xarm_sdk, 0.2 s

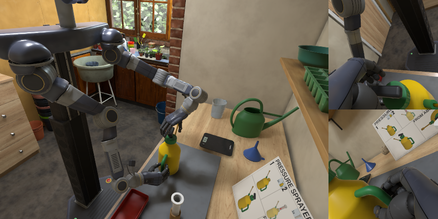R 491 23 125, 0 98 -21, 100 0 0, 18, tips 15 30 125, 21 64 125, 4 64 125, -12 64 122, -27 66 109. L 488 120 282, 0 0 -100, 76 65 0, 73, tips 15 -3 125, 21 -90 126, 4 -91 126, -13 -91 122, -28 -96 107. Base. Camera 735 -579 855, -33 79 -51, 91 42 5
right.set_servo_cartesian([491.1, 23.3, 125.0, -179.7, -78.1, 89.5])
right.set_gripper_position(162)
right.move_thumb(15.0, 30.3, 124.5)
right.move_index(20.7, 63.7, 125.5)
right.move_middle(4.0, 63.6, 125.1)
right.move_ring(-11.9, 63.6, 121.7)
right.move_little(-27.2, 66.5, 108.9)
left.set_servo_cartesian([487.8, 120.2, 281.6, 179.9, 0.0, 130.5])
left.set_gripper_position(646)
left.move_thumb(15.4, -2.6, 124.8)
left.move_index(21.3, -89.9, 125.5)
left.move_middle(3.6, -91.2, 125.6)
left.move_ring(-12.8, -90.6, 121.7)
left.move_little(-27.6, -95.8, 106.7)
base.move(0.0, 0.0, 0.0)

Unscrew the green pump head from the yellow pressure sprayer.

right.set_servo_cartesian([490.8, 23.3, 125.1, -179.7, -78.1, 89.4])
right.set_gripper_position(159)
right.move_thumb(14.9, 30.5, 124.5)
right.move_index(20.7, 63.2, 124.9)
right.move_middle(4.1, 63.8, 125.2)
right.move_ring(-12.2, 62.9, 121.6)
left.set_servo_cartesian([488.3, 119.4, 248.0, 180.0, -0.1, 107.3])
left.set_gripper_position(505)
left.move_thumb(15.4, -11.7, 124.8)
left.move_index(21.3, -82.3, 125.5)
left.move_middle(3.6, -83.0, 125.6)
left.move_ring(-12.8, -82.4, 121.7)
left.move_little(-27.6, -87.0, 109.0)
base.move(0.1, 0.0, 0.0)
